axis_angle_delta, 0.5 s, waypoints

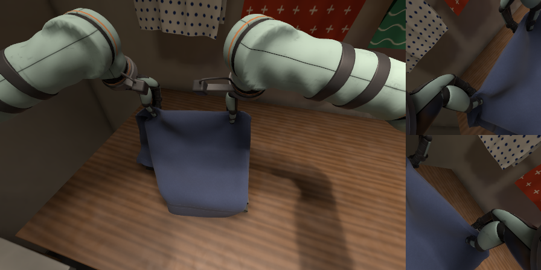R 596 -68 927, -3 1 -100, 99 -10 -3, 2, tips 11 34 103, 17 48 105, 4 50 105. L 621 125 927, -3 1 -100, -95 33 3, 0, tips 19 -38 103, 18 -51 106, 4 -49 103. Base. Head 0 23. Camera 275 0 1181, 72 0 -69, 0 -100 0

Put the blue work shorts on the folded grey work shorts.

right position: 0.0 0.0 0.1; gripper: 0.0; thumb: 0.6 3.0 -1.8; index: -0.1 -2.3 -1.3; middle: 0.0 -1.1 -0.5
left position: 0.0 0.0 0.1; rotation: 0.83 0.56 0.04 0.1; gripper: 0.0; thumb: -0.1 -3.1 -1.9; index: -0.2 2.8 -1.4; middle: 0.0 0.6 -0.3
base: 0.1 0.1 0.0
